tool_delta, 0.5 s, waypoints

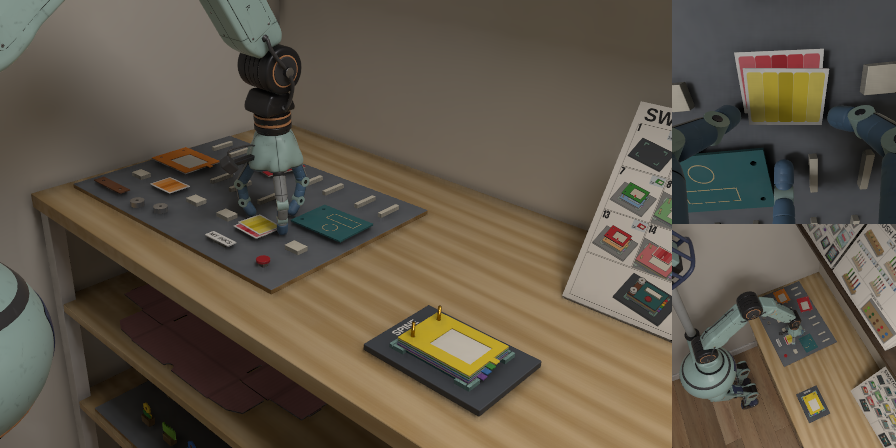R -85 550 1147, 4 100 3, -21 -3 98, 67, tips 0 -48 147, 42 25 146, -24 14 147. Base. Camera 580, 1 44 90, 100 -2 0

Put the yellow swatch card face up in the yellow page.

R500500506501500500501t500499499i501500501m500500500 B499500500
